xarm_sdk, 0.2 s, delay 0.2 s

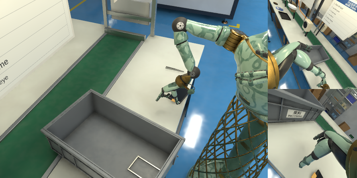R 324 -241 101, 7 9 -99, 82 -58 0, 61, tips 13 -11 103, 13 89 104, 5 36 62. L 301 80 542, 22 -91 -36, -88 -35 33, 81, tips 13 10 103, 18 -89 104, 3 -89 105. Camera 779 413 908, -29 -67 -68, -92 39 0
right.set_servo_cartesian([324.4, -240.6, 100.8, 179.8, -6.7, 54.8])
right.set_gripper_position(642)
right.move_thumb(12.7, -10.9, 103.1)
right.move_index(12.5, 88.9, 103.8)
right.move_middle(5.1, 36.2, 62.2)
left.set_servo_cartesian([301.2, 79.9, 541.6, 137.6, -60.9, -29.9])
left.set_gripper_position(850)
left.move_thumb(12.7, 10.3, 103.3)
left.move_index(17.8, -89.0, 104.3)
left.move_middle(3.4, -89.5, 105.3)

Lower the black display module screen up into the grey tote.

right.set_servo_cartesian([255.7, -285.6, 52.1, 179.8, -6.8, 37.8])
right.set_gripper_position(647)
right.move_thumb(12.7, -11.1, 102.8)
right.move_index(12.5, 88.9, 104.0)
right.move_middle(5.2, 36.2, 62.4)
left.set_servo_cartesian([301.0, 80.2, 541.7, 137.5, -60.9, -29.9])
